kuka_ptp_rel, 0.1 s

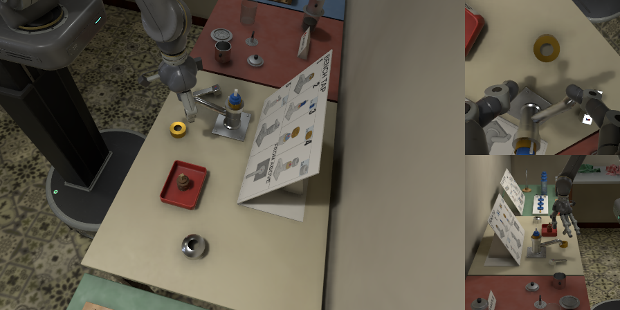R joints 15 22 9 132 -7 25 -140, 468 -35 123, 8 4 -100, -61 79 -1, 63, tips 0 -44 175, 30 124 157, 0 42 178, -30 125 157. Torso joints 856. Camera 695 -588 786, -7 54 -84, 97 24 8

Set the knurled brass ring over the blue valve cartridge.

PTP_REL {A1 -1.29, A2 2.12, A3 -1.56, A4 0.35, A5 -0.94, A6 -1.81, A7 -1.64}
GRIP(63.7)
